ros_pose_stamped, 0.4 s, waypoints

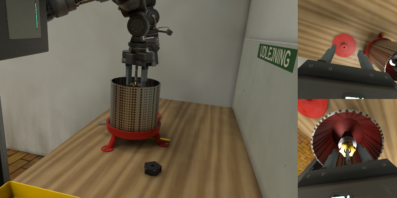R 538 -5 232, 0 0 -100, 80 -60 0, 61. L 606 260 281, 19 -4 -98, -16 -99 1, 68. Base. Camera 600 -858 426, -1 96 -28, 100 3 7
right_pose: {position: {x: 0.5379, y: -0.0048, z: 0.2315}, orientation: {x: -0.893, y: -0.450, z: 0.001, w: 0.000}}
right_gripper: {position: 0.0607}
left_pose: {position: {x: 0.6058, y: 0.2596, z: 0.2807}, orientation: {x: 0.992, y: -0.079, z: 0.098, w: 0.012}}
left_gripper: {position: 0.0677}
base: {forward: 0.0000, left: 0.0000, turn_left: 0.000}

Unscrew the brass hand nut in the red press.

right_pose: {position: {x: 0.5382, y: -0.0055, z: 0.2298}, orientation: {x: -1.000, y: -0.027, z: 0.001, w: 0.001}}
left_pose: {position: {x: 0.6060, y: 0.2595, z: 0.2806}, orientation: {x: 0.992, y: -0.079, z: 0.098, w: 0.012}}
